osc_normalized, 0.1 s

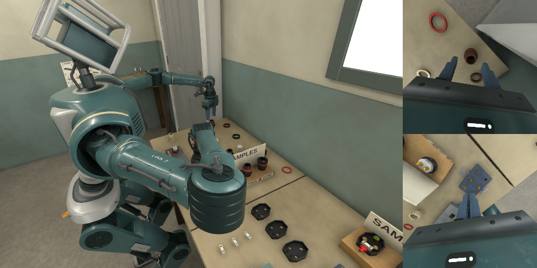R 298 -227 85, 1 0 -100, -59 -81 0, 4. L 569 259 69, 0 0 -100, 87 49 0, 56. Base. Camera 103 -684 598, 33 79 -53, 90 -43 -8

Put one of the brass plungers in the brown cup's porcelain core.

[0.034, 0.138, 0.006, 0.003, 0.001, -0.033, 1.00, 0.003, 0.004, -0.002, 0.000, 0.000, 0.000, -0.01, 0.000, 0.000, 0.000]
